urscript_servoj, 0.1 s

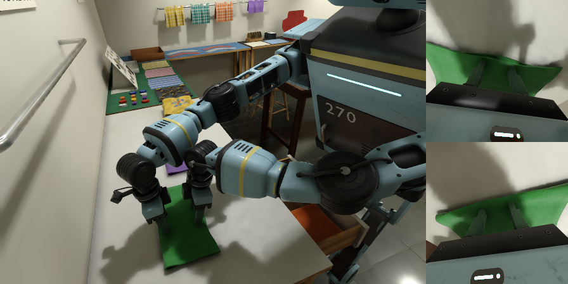R joints 100 5 -85 26 85 -85 -148, 642 -157 803, -14 4 -99, -18 -98 -1, 50. L joints 92 -17 -81 45 55 -79 52, 548 -139 801, 17 -4 -98, 18 98 0, 51. Torso joints 426. Base. Camera 680 276 1349, -37 -74 -56, -88 47 -5
servoj([1.7399, 0.0821, -1.4874, 0.4592, 1.4863, -1.4821, -2.5859]) # right
rq_move(140) # right
servoj([1.5977, -0.3006, -1.4116, 0.7913, 0.9669, -1.3801, 0.9148]) # left
rq_move(138) # left
set_torso([0.426])
set_base([0.000, 0.000, 0.0000])

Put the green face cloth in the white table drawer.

servoj([1.7373, 0.0913, -1.4930, 0.4821, 1.4782, -1.4764, -2.5611]) # right
servoj([1.5965, -0.3053, -1.4124, 0.7778, 0.9679, -1.3725, 0.8994]) # left
